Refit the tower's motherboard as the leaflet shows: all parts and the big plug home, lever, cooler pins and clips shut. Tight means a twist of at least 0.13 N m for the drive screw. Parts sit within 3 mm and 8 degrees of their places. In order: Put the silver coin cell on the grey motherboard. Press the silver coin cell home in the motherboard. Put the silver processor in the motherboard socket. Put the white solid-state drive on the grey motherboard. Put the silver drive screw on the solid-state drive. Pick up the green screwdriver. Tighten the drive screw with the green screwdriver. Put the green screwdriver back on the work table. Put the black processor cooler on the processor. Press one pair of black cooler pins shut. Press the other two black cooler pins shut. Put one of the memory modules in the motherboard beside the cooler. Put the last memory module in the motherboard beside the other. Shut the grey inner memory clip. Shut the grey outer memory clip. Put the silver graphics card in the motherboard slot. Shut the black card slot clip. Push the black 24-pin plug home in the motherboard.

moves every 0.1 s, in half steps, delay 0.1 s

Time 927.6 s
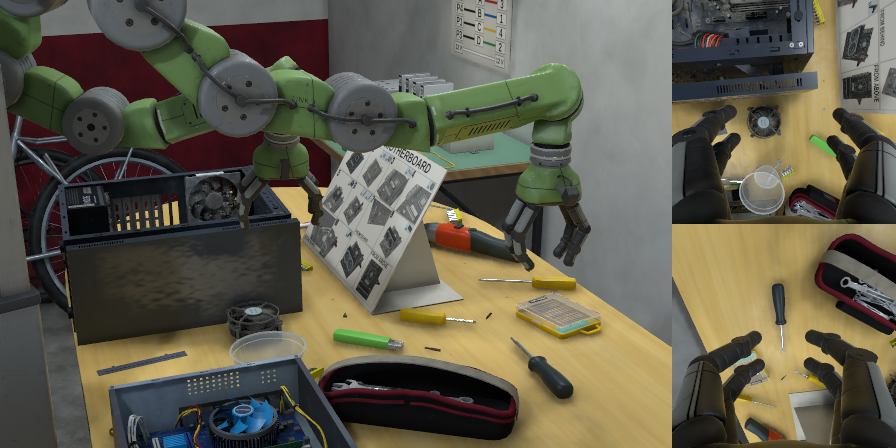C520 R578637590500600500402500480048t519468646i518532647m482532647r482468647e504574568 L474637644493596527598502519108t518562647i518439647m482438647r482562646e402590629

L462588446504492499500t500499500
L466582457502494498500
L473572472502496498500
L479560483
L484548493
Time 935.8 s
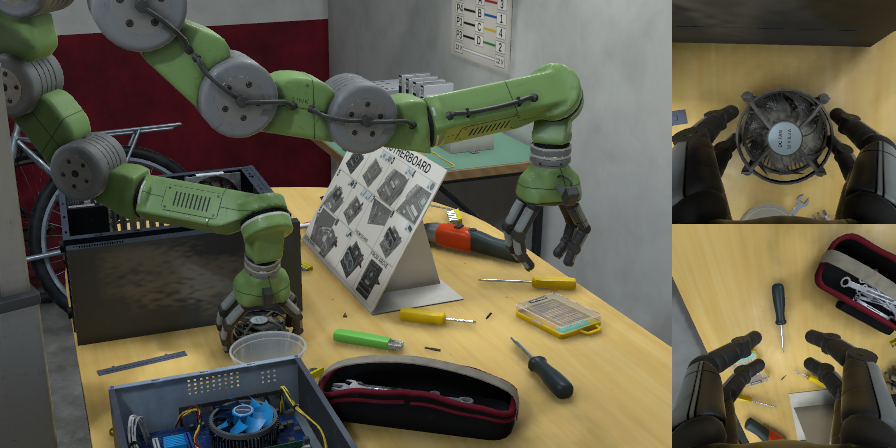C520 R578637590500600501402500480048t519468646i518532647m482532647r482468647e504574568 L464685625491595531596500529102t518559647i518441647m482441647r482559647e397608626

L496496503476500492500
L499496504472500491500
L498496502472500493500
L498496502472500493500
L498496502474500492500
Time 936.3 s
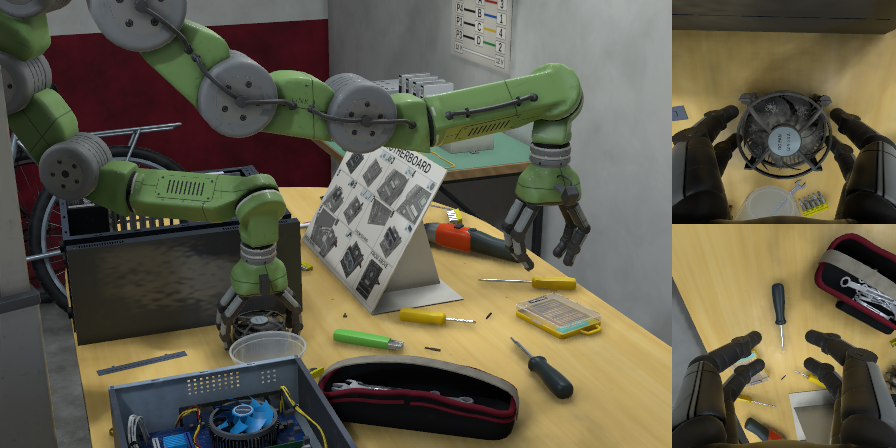C520 R578637590500600500402500480048t519468646i518532647m482532647r482468647e504574568 L464684625497599510596500529102t518559647i518441647m482441647r482559647e391609629

L498498500485500495500
L496498501
hold
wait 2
Lt500493500i500504500m500505500r500495500
Lt500487500i500510500m500510500r500490500
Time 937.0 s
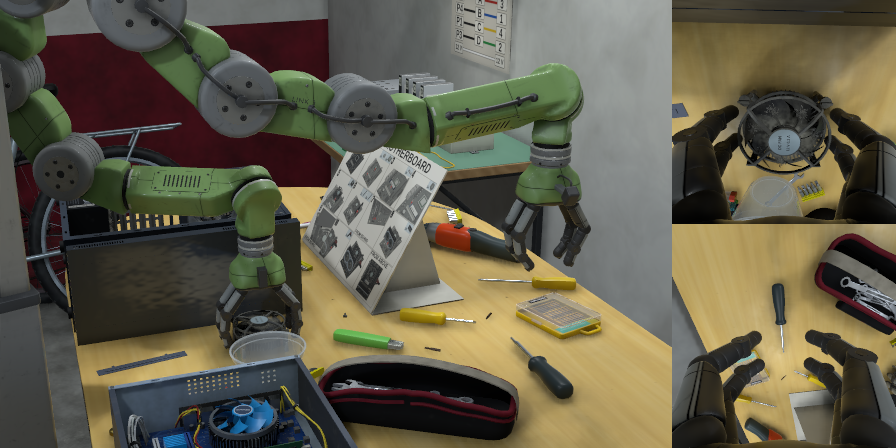C520 R578637590500600501402500480048t519468646i518532647m482532647r482468647e504574568 L464684625500600501596500529102t518559647i518441647m482441647r482559647e388609630

Li500510500m500511500r500489500
Lt500493500i500511500m500511500r500489500
Lt500497500i500511500m500511500r500489500
Lt500509500i500511500m500506500r500494500
Lt500502500i500506500m500507500r500493500
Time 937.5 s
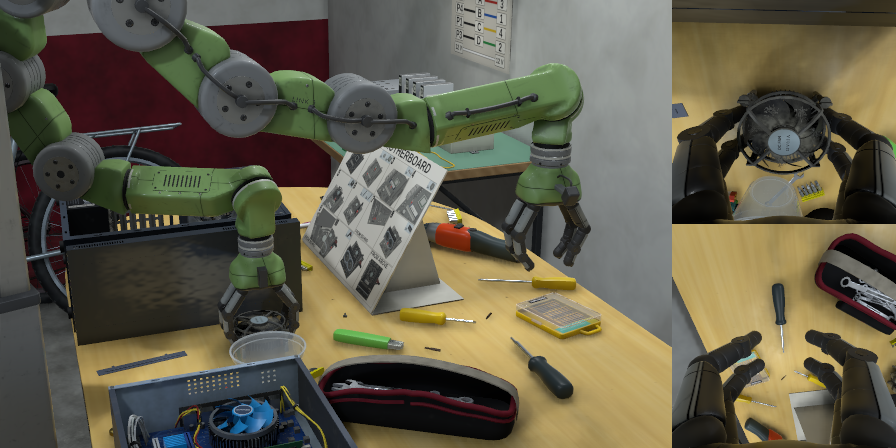C520 R578637590500600500402500480048t519468646i518532647m482532647r482468647e504574568 L464684625500600501596500529078t518547647i518453647m482453647r482547647e388609630

Lt500489499i500522497m500523497r500476497
Lt500473498i500537492m500538492r500460492
Lt500473496i500541489m500542489r500455489
Lr500455489
hold
Lt500476497
hold
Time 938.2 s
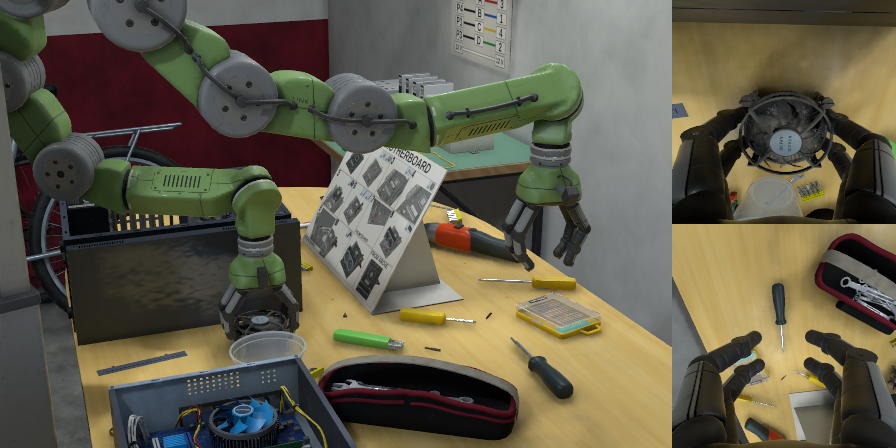C520 R578637590500600500402500480048t519468646i518532647m482532647r482468647e504574568 L464684625500600501596500529073t519546647i518457647m482456647r482547647e388609630

hold
L501454496502492500500
L507408493504482499500
L513384492506472501500e518470497
Re504500501 L515378493509460503500e532464494
Re502506502 L519374503508450501500e536460496
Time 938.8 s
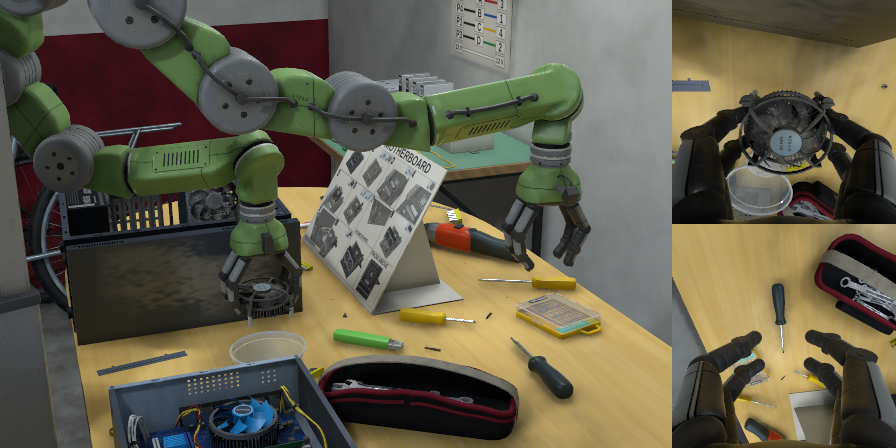C520 R578637590500600500402500480048t519468646i518532647m482532647r482468647e504574568 L466668624500600503591499541073t519546647i518457647m482456647r482547647e389606629

L517378517506442499500
L513388542504436497500
L503406566499430496500
L495424590497426494500
L488440608495424495500
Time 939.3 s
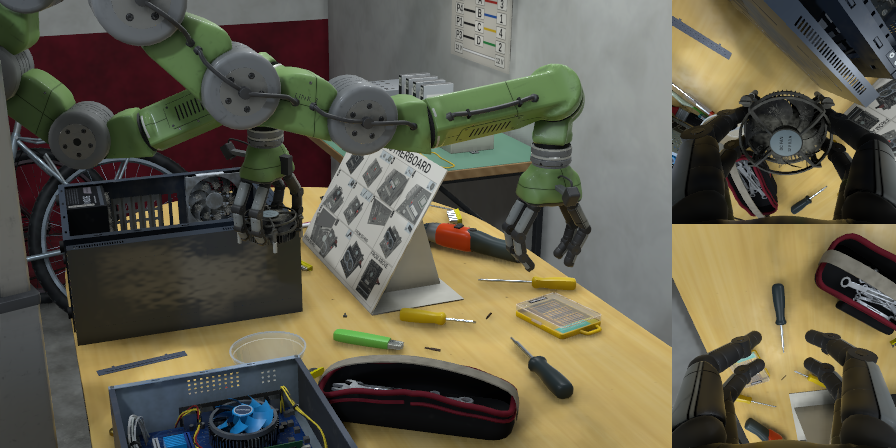C520 R578638590500600501402500480048t519468646i518532647m482532647r482468647e504575568 L470636634500600506550495586073t519546647i518457647m482456647r482547647e396596630

L482460615493422495500
L476474616495422497500
L471486613496422499500
L468496607498422500500
L463504602500422502500
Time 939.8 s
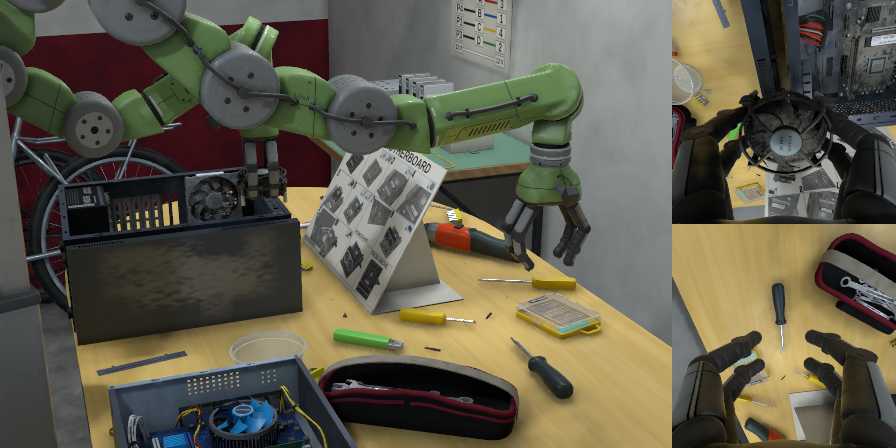C520 R578637590500600501402500480048t519468646i518532647m482532647r482468647e504575568 L466628661501600500487500599073t519546647i518457647m482457647r482547647e397593636

L456506599500422502500
L451506594502422502500
L446506587502422502500
L441510581502422502500
L438516576502424502500
